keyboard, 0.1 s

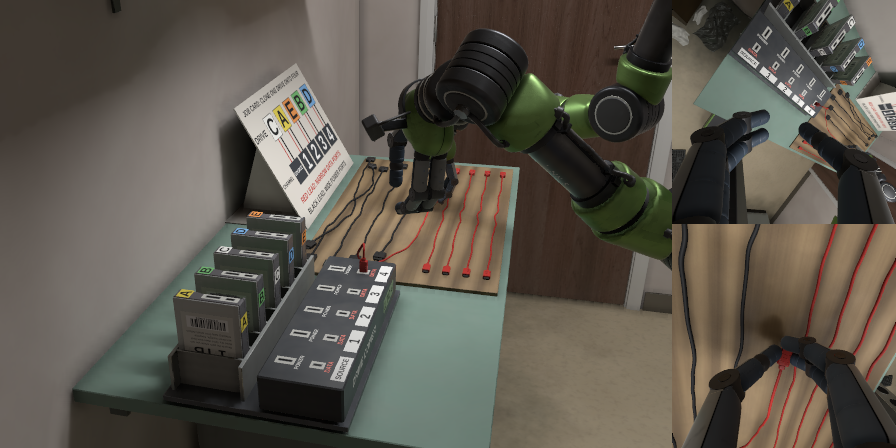R 213 647 1521, 4 100 4, 100 -4 3, 3, tips 0 -11 147, 12 5 145, -12 13 148. L 82 366 878, -19 92 33, -30 -38 88, 32, tips 0 25 146, 12 -24 146, -12 -24 147. Base. Camera 690, -1 43 90, 100 2 0

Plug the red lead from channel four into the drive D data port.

R> r5 x3
